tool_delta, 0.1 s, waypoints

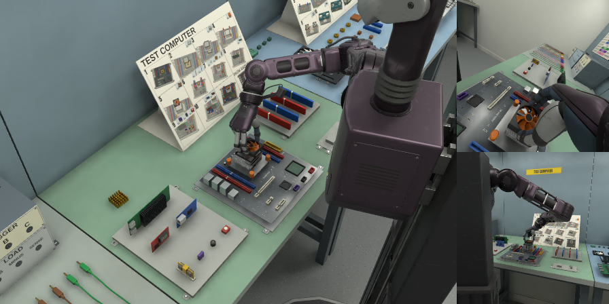R 67 956 954, 20 97 -16, -61 0 -80, 45, tips 13 10 104, 20 68 105, 5 68 106, -9 35 47, -18 35 43. Base. Camera 1043, 0 72 70, 100 0 0

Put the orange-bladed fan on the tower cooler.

R498503508500500499485t501519497i499491499m500489498r500500500l501499501 B500500499
